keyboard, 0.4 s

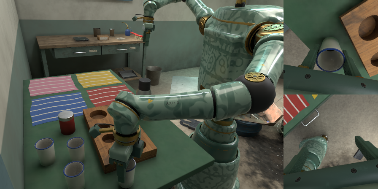R 39 235 1205, -5 100 -1, -11 0 99, 110. L -20 443 379, 1 100 1, 31 -1 95, 51. Base. Camera 1297, 3 45 89, 100 -6 0

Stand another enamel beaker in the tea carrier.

L> d1 r34 w3 x5
